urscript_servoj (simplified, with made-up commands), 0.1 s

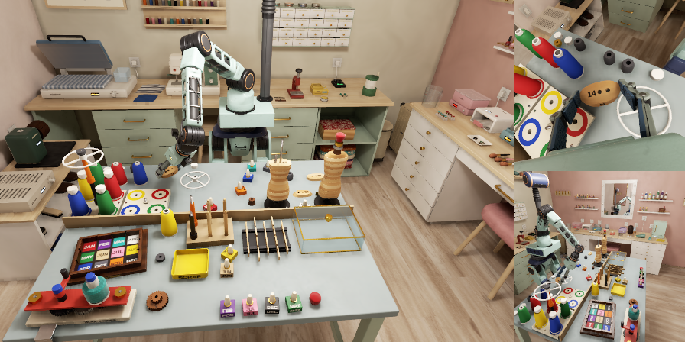R joints 39 51 26 94 -57 74 -29, 407 -315 942, -44 -45 -78, -71 71 -1, 86. Torso joints 420. Base. Camera 1508 -73 1683, -82 9 -57, 9 100 3
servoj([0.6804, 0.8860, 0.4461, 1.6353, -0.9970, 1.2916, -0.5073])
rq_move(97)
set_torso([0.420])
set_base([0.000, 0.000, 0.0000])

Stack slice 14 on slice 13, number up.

servoj([0.6544, 0.8083, 0.5002, 1.7347, -1.0405, 1.2835, -0.5343])
rq_move(108)
set_base([0.000, 0.000, -0.0001])
